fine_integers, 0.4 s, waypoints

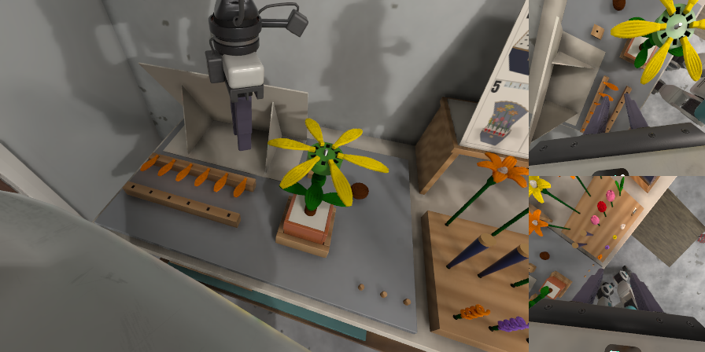R 335 -300 1103, 0 0 -100, -77 -64 0, 63. L 438 248 1011, -2 2 -100, -72 -69 0, 35. Base. Head 28 50. Camera 137 37 1330, 56 30 -77, 47 -88 0
33489,-30025,110289,28446,-13317,-29,6308,43819,24789,101148,-28783,12310,357,3536,0,0,0,4949,8781

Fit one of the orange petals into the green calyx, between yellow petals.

33502,-30029,110287,28439,-13312,-20,6308,44093,26944,92351,-31386,901,60,3836,-2,4,4,4942,8781
